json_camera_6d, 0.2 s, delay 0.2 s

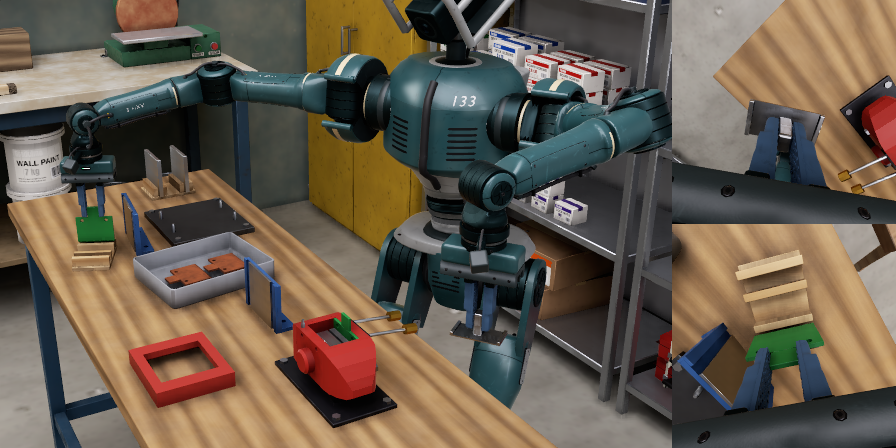R -535 -30 2037, 0 92 39, -100 3 -7, 25. L 209 140 1349, 1 92 39, -90 -16 41, 13. Base. Camera 865, 0 -92 -39
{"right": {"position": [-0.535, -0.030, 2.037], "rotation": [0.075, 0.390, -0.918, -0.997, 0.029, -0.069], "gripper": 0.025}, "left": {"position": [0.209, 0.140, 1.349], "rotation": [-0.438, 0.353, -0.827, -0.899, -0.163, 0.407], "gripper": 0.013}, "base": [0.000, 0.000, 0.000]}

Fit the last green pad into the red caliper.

{"right": {"position": [-0.532, -0.107, 2.001], "rotation": [0.100, 0.382, -0.919, -0.995, 0.042, -0.091], "gripper": 0.000}, "left": {"position": [0.209, 0.140, 1.349], "rotation": [-0.438, 0.352, -0.827, -0.899, -0.164, 0.406], "gripper": 0.000}, "base": [0.000, 0.000, 0.000]}
